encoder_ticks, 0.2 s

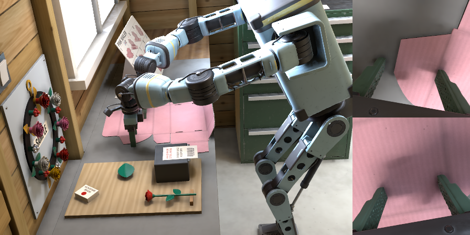R joints 100 9 -90 63 71 -77 55, 608 -47 16, 14 0 -99, 1 -100 0, 76. L joints 100 17 -87 52 81 -78 35, 642 162 14, 3 -5 -100, 1 -100 5, 74. Torso joints 425. Base. Camera 451 1675 920, 1 -88 -48, -100 3 -8
3184,2152,1026,2760,2861,1174,2675,76,3187,2244,1055,2639,2974,1165,2450,74,425,0,0,2048

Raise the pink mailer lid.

3176,2149,1022,2749,2859,1184,2668,76,3187,2216,1060,2609,2974,1167,2449,74,424,0,0,2048
